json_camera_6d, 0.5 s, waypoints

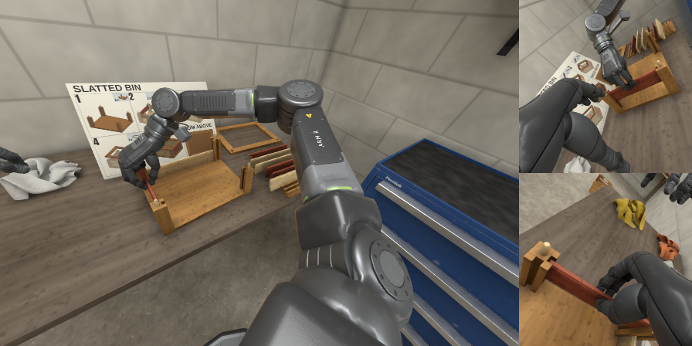R -311 27 477, -15 77 62, -75 32 -58, 3, tips 14 37 124, 23 54 125, 5 54 125, -10 43 56, -22 42 51. L -452 31 277, 8 53 84, -57 72 -40, 96, tips 15 12 123, 21 -106 124, 4 -106 125, -13 -107 122, -28 -104 102. Base. Head -54 36. Camera 475, 13 -75 -65
{"right": {"position": [-0.311, 0.027, 0.477], "rotation": [0.643, 0.550, -0.533, -0.751, 0.315, -0.580], "gripper": 0.003, "thumb": [0.014, 0.037, 0.124], "index": [0.023, 0.054, 0.125], "middle": [0.005, 0.054, 0.125], "ring": [-0.010, 0.043, 0.056], "little": [-0.022, 0.042, 0.051]}, "left": {"position": [-0.452, 0.031, 0.277], "rotation": [0.816, 0.454, -0.357, -0.573, 0.716, -0.398], "gripper": 0.096, "thumb": [0.015, 0.012, 0.123], "index": [0.021, -0.106, 0.124], "middle": [0.004, -0.106, 0.125], "ring": [-0.013, -0.107, 0.122], "little": [-0.028, -0.104, 0.102]}, "base": [0.000, 0.000, 0.000], "head": [-0.951, 0.620]}

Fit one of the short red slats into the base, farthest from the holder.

{"right": {"position": [-0.313, 0.038, 0.486], "rotation": [0.643, 0.550, -0.533, -0.751, 0.315, -0.581], "gripper": 0.000, "thumb": [0.020, 0.072, 0.106], "index": [0.019, 0.033, 0.115], "middle": [0.005, 0.038, 0.116], "ring": [-0.010, 0.043, 0.056], "little": [-0.022, 0.042, 0.051]}, "left": {"position": [-0.452, 0.031, 0.277], "rotation": [0.816, 0.454, -0.357, -0.573, 0.716, -0.398], "gripper": 0.096, "thumb": [0.015, 0.012, 0.123], "index": [0.021, -0.106, 0.124], "middle": [0.004, -0.106, 0.125], "ring": [-0.013, -0.107, 0.122], "little": [-0.028, -0.104, 0.102]}, "base": [0.000, 0.000, 0.000], "head": [-0.949, 0.620]}
